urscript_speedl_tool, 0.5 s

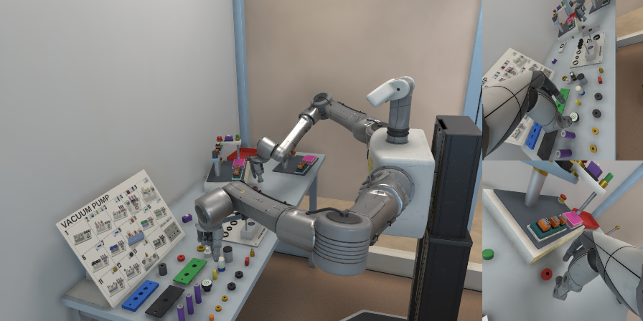R 37 756 1673, 1 100 1, -30 0 95, 22, tips 15 24 123, 17 78 124, 7 47 80, -11 44 71. L -111 651 944, -1 100 0, 31 0 -95, 18, tips 15 -27 134, 17 -75 135, 7 -47 80, -11 -44 71. Base. Camera 1583, -2 36 93, 100 5 0

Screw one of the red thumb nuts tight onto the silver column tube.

speedl(in_tool([0.022, -0.018, 0.012, -0.02, 0.01, 0.11]), a=5) # right
rq_move(200) # right
set_thumb([0.000, 0.000, 0.000]) # right
set_index([0.000, 0.000, 0.000]) # right
set_middle([0.000, 0.000, 0.000]) # right
set_ring([0.000, 0.000, 0.000]) # right
speedl(in_tool([0.000, 0.001, 0.000, 0.00, 0.00, 0.00]), a=5) # left
rq_move(210) # left
set_thumb([0.000, 0.000, 0.000]) # left
set_index([0.000, 0.000, 0.000]) # left
set_middle([0.000, 0.000, 0.000]) # left
set_ring([0.000, 0.000, 0.000]) # left
set_base([0.000, 0.000, 0.000])
